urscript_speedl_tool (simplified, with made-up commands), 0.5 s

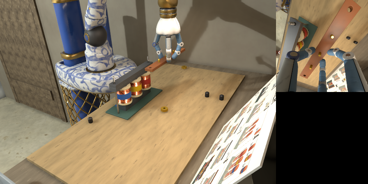R 90 302 858, -2 100 2, 81 3 -58, 35, tips 0 -29 148, 19 14 145, -19 13 145. Base. Camera 498, -4 46 89, 100 9 0

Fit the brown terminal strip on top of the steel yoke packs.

speedl(in_tool([-0.140, -0.129, -0.049, 0.00, 0.00, -0.03]), a=5)
rq_move(220)
set_thumb([0.000, 0.000, 0.000])
set_index([0.002, -0.001, 0.000])
set_middle([0.000, 0.000, 0.000])
set_base([0.000, 0.000, 0.000])
